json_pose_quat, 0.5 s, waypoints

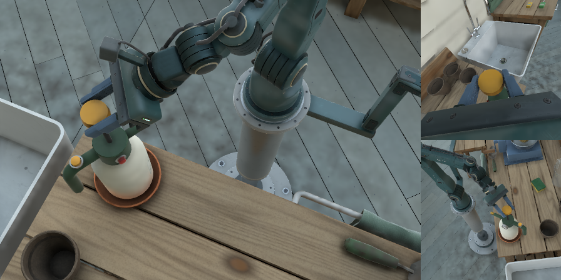R 295 -236 333, 48 -66 -58, -81 -59 0, 47. Camera 509 61 1003, -34 -15 -93, -39 92 0
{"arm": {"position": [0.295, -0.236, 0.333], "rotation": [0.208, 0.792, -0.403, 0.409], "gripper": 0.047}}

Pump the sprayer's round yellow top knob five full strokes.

{"arm": {"position": [0.296, -0.237, 0.294], "rotation": [0.209, 0.791, -0.402, 0.411], "gripper": 0.037}}
